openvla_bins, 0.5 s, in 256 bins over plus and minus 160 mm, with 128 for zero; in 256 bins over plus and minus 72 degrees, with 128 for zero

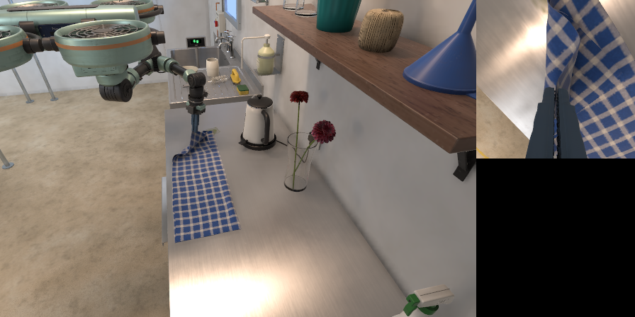R -206 -139 1310, -13 80 58, 87 37 -32, 3. Camera 784, -1 -79 -61

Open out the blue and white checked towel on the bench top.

66 127 169 119 126 132 18
